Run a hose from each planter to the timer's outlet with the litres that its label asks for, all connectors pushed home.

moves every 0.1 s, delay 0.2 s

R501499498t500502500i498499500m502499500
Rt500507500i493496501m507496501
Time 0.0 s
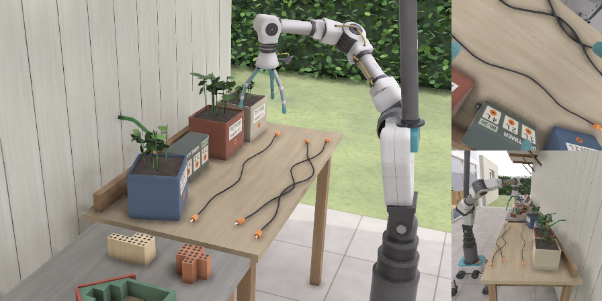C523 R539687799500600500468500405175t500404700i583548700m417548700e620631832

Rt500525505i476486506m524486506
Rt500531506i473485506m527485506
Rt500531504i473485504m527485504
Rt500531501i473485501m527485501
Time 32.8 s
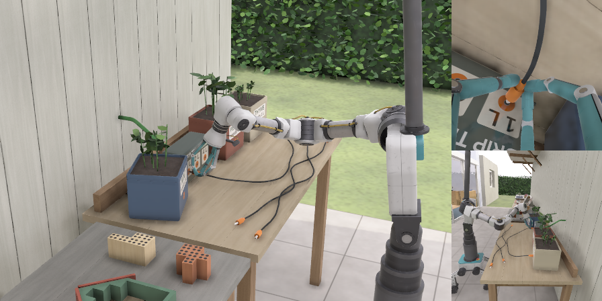C523 R477750777464593509463495407006t500484699i500502698m492506698e581717805

R494499502
hold
R498498500t500513496i487491493m512492495
Rt500515495i485490492m514490494
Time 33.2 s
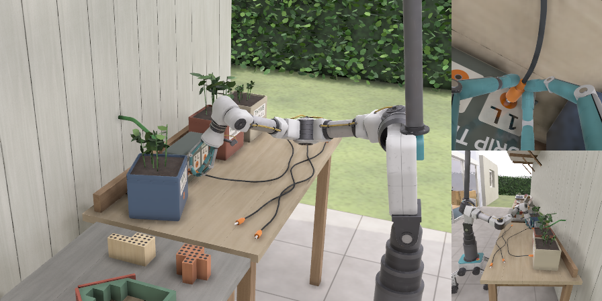C523 R475750778464593509463495407006t500484699i501502698m493506698e580716804

Rt500516495i483489491m516489493
hold
R497499500
R494499501t500517494i483489491
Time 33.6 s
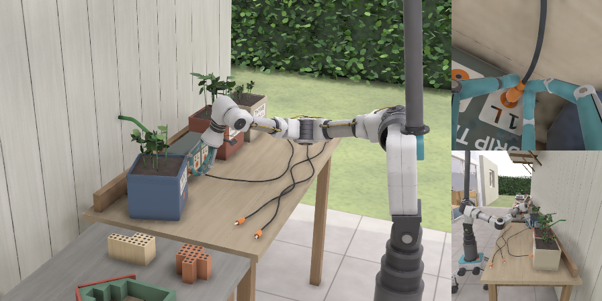C523 R475750778464593509463495407004t500484699i500502698m496506697e580716804

R491498502
R490498502
R488497503
R486497504
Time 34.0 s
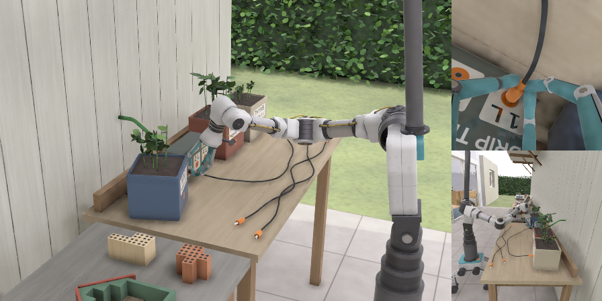C523 R474750778464593509463495407003t500484698i500502698m497506697e580715804

R486497504
hold
hold
hold
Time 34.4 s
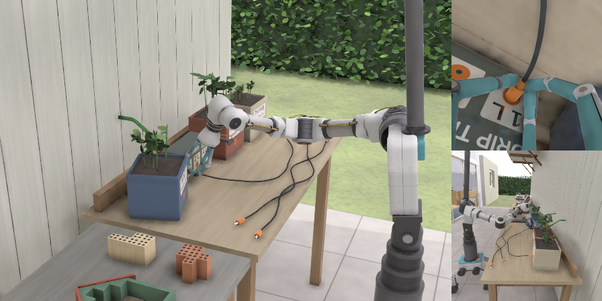C523 R473750778465593509463495407004t500483698i502501698m497507697e578714802

R494497501
R498498500
R501498499
R504498498
R504498497
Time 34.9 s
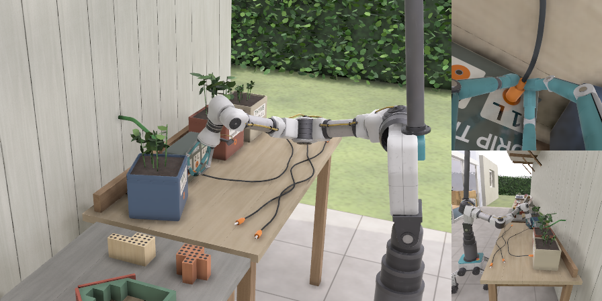C523 R473750778465593509462495408004t500483698i501501698m497507697e578714802

hold
hold
Rt500512497i489493494m507492496
Rt500511497i491494495m505493497
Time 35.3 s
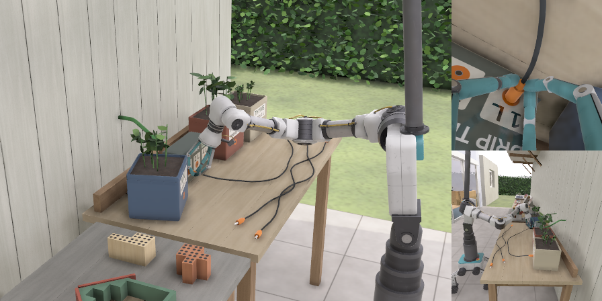C523 R473750778464593509463495407004t500484698i500501698m496507697e579715803

Rt500512496i489493494m507491496
R502498498t500511497i492494496m506492497
R503498499t500506498i501500498m500496499
Rt500500501i512506501m492501501
Rt500498501i516508502m490502502
Ri514507502m491503502
Rt500498500i506503501
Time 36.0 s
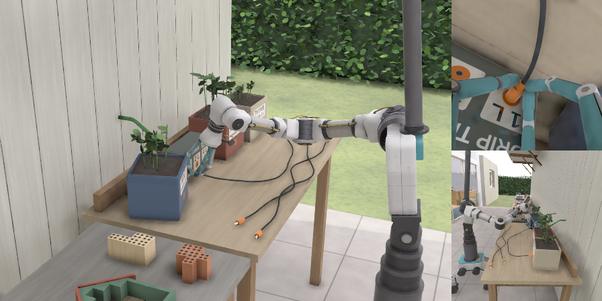C523 R474750778464593509463495407009t500483699i504504698m492507698e580715804

Rt500499500
hold
R502497499t500498500i502501500m498501500
R507488498t500497500i503502500m497501500
R514477498500501500500
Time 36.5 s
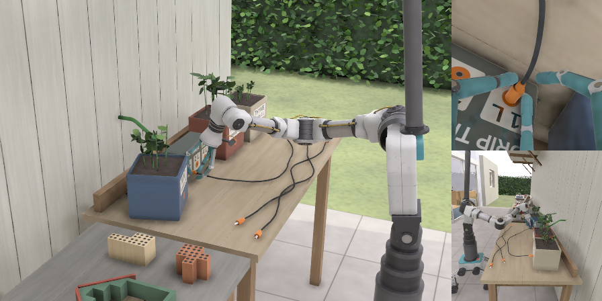C523 R474750778464593509463495407026t500480700i517510700m483510700e580716804

R526466504500504500500
R538463513501507500500e516485525
R548472525501511500500e528483537
R553485535500514499500e539480545
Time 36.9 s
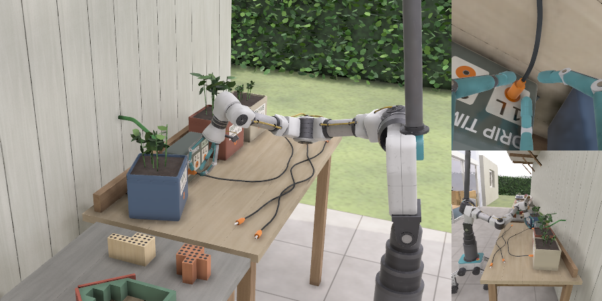C523 R478744778464593509462495408032t500478700i520512700m480511700e581714806

R555496541500516499500e546480547
R555500543499517499500e550481545
R555501543500517499500e550487539
R555502543500517499500
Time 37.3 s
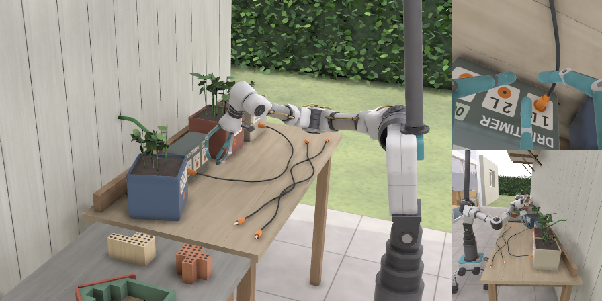C523 R494738789465592515449495414032t500477700i520512700m480511700e592708820

R554502544500517499500
R554502544500517499500
R554501544500517499500
R554501544500517500500
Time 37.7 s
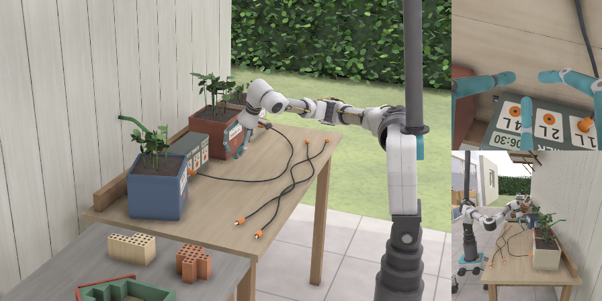C523 R512739805469593522433495426032t500477700i520512700m480511700e609705832

R555501544500517500500
R555501544500517500500
R554501544500517499500
R553501544500517499500
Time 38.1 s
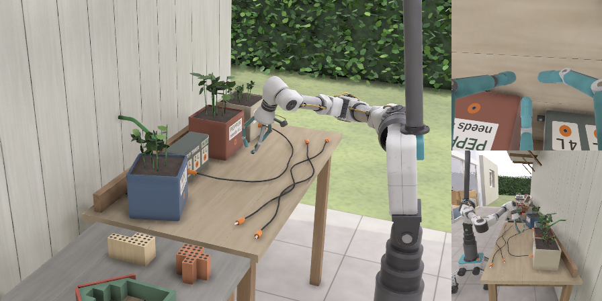C523 R531740821474593527420494440032t500477700i520512700m480511700e627703840

R553501544500517499500
R554501544500517499500
R554500544500517500500
R554500545500518500500
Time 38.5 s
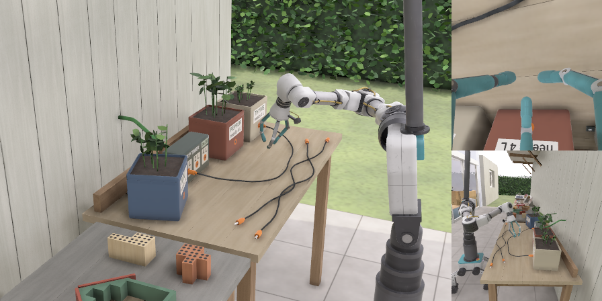C523 R549741837480593531410495457032t500477700i520512700m480511700e647698844

R554501545500518500500
R554501545500517500500
R554502545500517499500
R552503545501518500500
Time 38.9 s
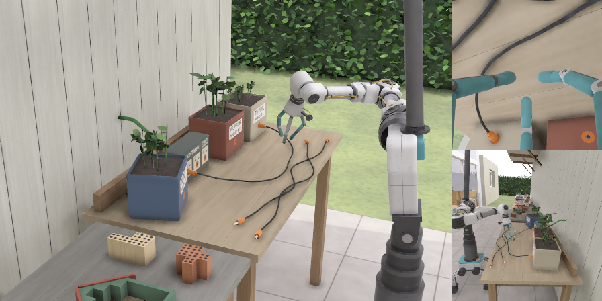C523 R567741853487593535403495477032t500477700i520512700m480511700e666688844

R545509547501519500500
R537515547500519500500
R524519542500517500500
R513518532500514500500
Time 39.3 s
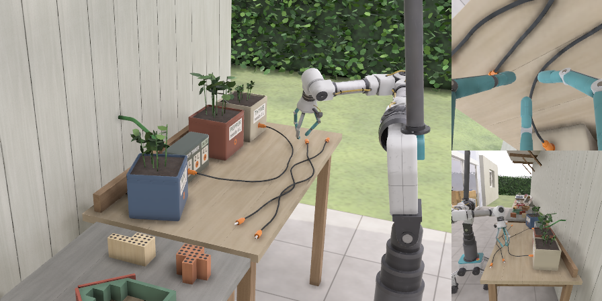C523 R584743869494593537400495497032t500477700i520512700m480511700e681678840

R506512519501509500500
R502505508
hold
hold
